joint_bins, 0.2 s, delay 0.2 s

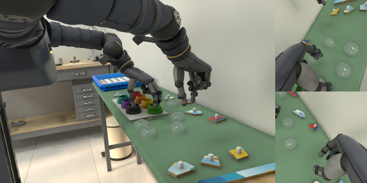R joints 107 82 -115 122 75 -47 21, 471 -310 137, 0 0 -100, 91 42 0, 12, tips 15 28 124, 15 66 125, 7 44 74, -10 41 66, -21 39 60. L joints 79 16 -98 117 38 -68 72, 412 -97 81, 2 -5 -100, -77 64 -5, 70, tips 15 -6 124, 23 -90 125, 7 -91 125, -10 -40 66, -22 -39 60. Torso joints 665. Base. Camera 179 -829 301, 27 94 -22, 95 -30 -8

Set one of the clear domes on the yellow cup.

128 128 128 128 128 128 127 34 128 128 128 128 128 128 128 128 128 128 128 128 128 128 128 127 122 128 124 129 124 129 168 128 129 129 127 131 128 128 131 128 127 128 128 128 127 128 128 128 128 128
